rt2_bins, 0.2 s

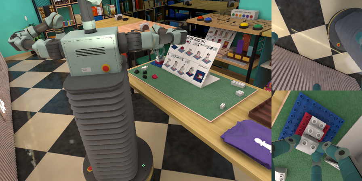R 528 -406 82, 11 -14 -98, -78 -62 0, 17, tips 0 -39 146, 5 2 146, -5 2 146. L 343 294 252, 0 0 -100, 0 -100 0, 142, tips 0 82 147, 71 -41 147, -71 -41 147. Base. Camera -985 -262 702, 85 5 -52, 0 -100 -10

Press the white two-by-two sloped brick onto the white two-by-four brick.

0 129 127 126 128 128 128 196 128 128 128 128 128 128 128 128 128 128 128 128 128 128 128 0 128 128 128 128 128 128 128 128 128 128 128 128
